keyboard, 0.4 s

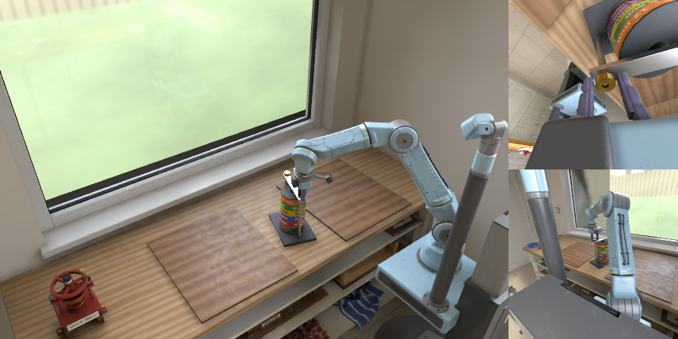R 172 1006 1298, 0 100 0, -17 0 99, 32. Base. Camera 1241, 0 56 83, 100 1 0

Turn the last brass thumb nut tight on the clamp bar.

> d9 w6 q45
